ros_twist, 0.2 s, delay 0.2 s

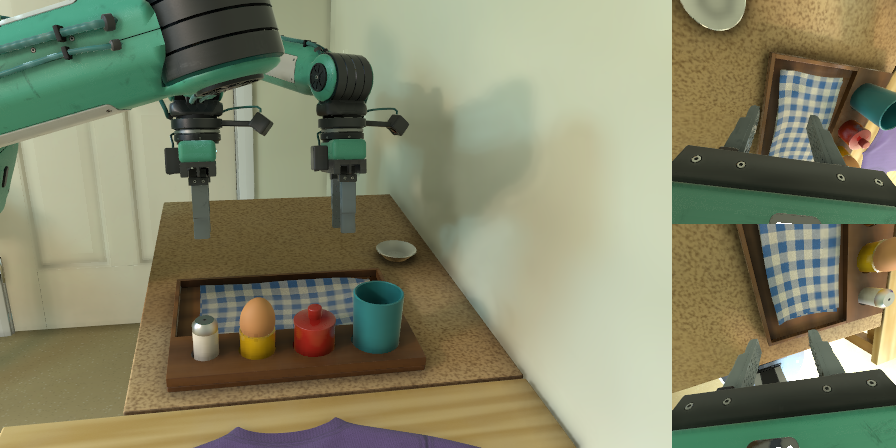R 422 -22 105, 1 -29 -96, 1 -96 29, 56. L 626 -16 102, -1 -28 -96, 1 -96 28, 56. Base. Camera 456 -858 462, 17 90 -39, 98 -17 3

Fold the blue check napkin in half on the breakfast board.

right_twist: {linear: {x: -0.018, y: 0.008, z: 0.075}, angular: {x: 0.43, y: -0.02, z: 0.01}}
right_gripper: {position: 0.070}
left_twist: {linear: {x: -0.018, y: 0.006, z: 0.071}, angular: {x: 0.44, y: 0.02, z: 0.00}}
left_gripper: {position: 0.070}
cmd_vel: {linear: {x: 0.000, y: 0.000}, angular: {z: 0.00}}
